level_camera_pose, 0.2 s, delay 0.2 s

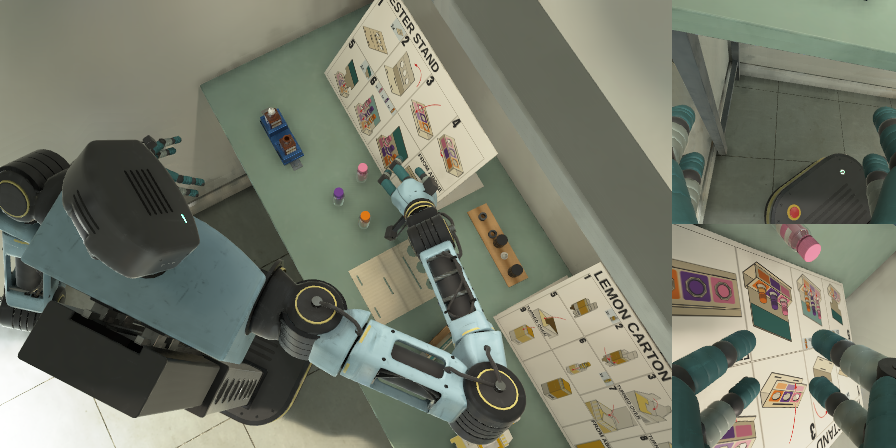R 143 1210 408, -12 64 75, -81 -50 30, 35, tips 19 -26 131, 19 26 131, -19 26 131, -19 -25 131. L -341 1369 479, 72 64 26, 49 -21 -85, 112, tips 19 66 131, 19 -66 131, -19 -66 131, -19 66 131. Base. Camera 2177, 0 97 24, 100 0 0
R536802352488564575419450530035t500500500i500500500m500500500r500500500 L415842370572564526549479415112t500500500i500500500m500500500r500500500 B500500500

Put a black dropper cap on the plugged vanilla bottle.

R556800330505573568400509497035t500499500r500499500
